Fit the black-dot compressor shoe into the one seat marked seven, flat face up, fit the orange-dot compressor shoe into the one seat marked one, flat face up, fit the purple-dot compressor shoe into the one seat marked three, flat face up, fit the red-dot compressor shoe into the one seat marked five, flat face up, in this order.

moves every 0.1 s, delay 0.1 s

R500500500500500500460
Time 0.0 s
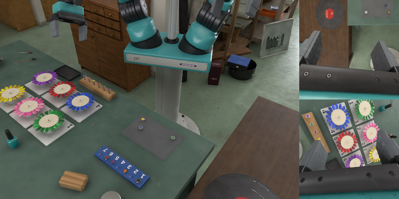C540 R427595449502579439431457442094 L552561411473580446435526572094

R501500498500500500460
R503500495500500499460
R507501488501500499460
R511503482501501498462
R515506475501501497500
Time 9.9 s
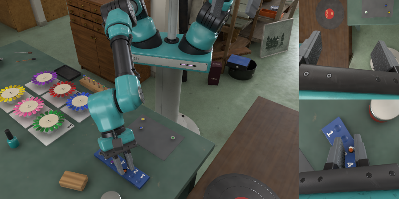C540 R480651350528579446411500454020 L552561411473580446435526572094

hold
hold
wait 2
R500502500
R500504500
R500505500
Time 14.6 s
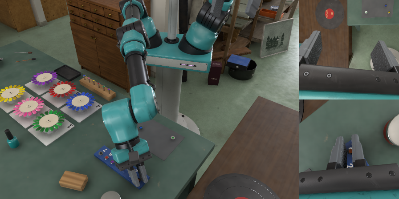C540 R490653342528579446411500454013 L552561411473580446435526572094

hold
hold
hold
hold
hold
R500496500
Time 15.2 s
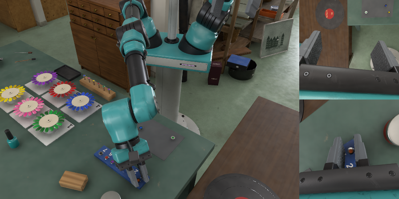C540 R490653342528579446411500454020 L552561411473580446435526572094

R499492501
R494490505
R487491510501500500500
R477493517501500501500
R471499523502500501500
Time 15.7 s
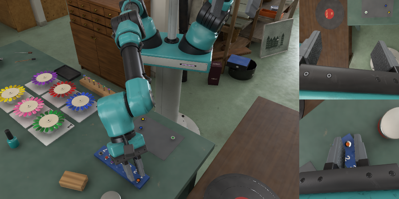C540 R486649345528579446411500454020 L552561411473580446435526572094

R469500525502500501500
R469501524502500501500
R476503519
R483506514
R492506507501500500500
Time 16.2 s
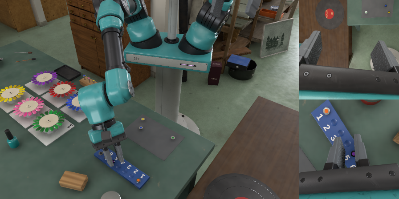C540 R471650357527581448411500454020 L552561411473580446435526572094

R497504502
hold
R500501500
hold
hold
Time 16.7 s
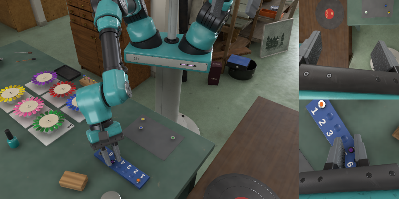C540 R470651358527581448411500454020 L552561411473580446435526572094

hold
R500502500
R500504499
R500504499
R500503500
hold
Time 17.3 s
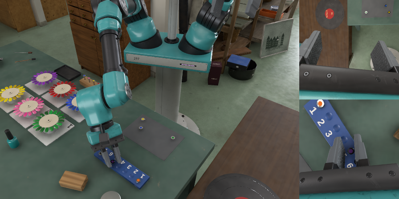C540 R470653358527581448411500454020 L552561411473580446435526572094

R500501500
hold
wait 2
R500500500500500500497
hold
hold
